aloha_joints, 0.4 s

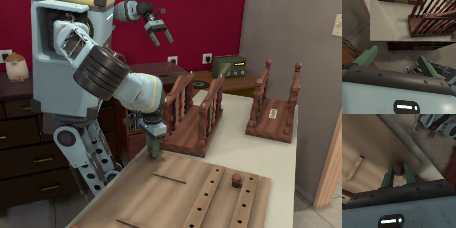R joints 91 68 -123 130 -120 63 41, 268 -308 35, 0 0 -100, -49 87 0, 28. L joints 127 104 -109 137 96 -60 -7, 339 351 296, 49 -42 -76, -64 -77 0, 110. Torso joints 511. Base. Camera 265 -1178 585, 7 90 -42, 100 -7 2
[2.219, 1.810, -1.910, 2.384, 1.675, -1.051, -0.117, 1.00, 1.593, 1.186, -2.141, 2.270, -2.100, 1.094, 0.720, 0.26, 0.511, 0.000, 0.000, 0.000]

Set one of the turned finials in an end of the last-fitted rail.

[2.219, 1.810, -1.910, 2.384, 1.675, -1.051, -0.118, 1.00, 1.637, 1.221, -2.114, 2.314, -2.048, 1.145, 0.697, 0.00, 0.511, 0.000, 0.000, 0.000]
